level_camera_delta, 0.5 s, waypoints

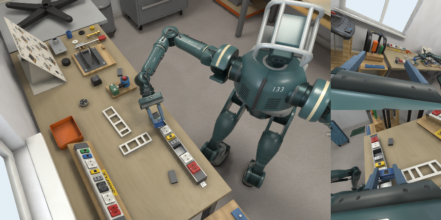R -55 1026 753, 35 54 -76, -91 -1 -43, 38. L 631 856 349, -98 7 -20, -21 -15 97, 110. Base. Camera 1893, -2 78 62, 100 2 0

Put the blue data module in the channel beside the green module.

R511510524500487499493 L500500500500500500500 B500500500
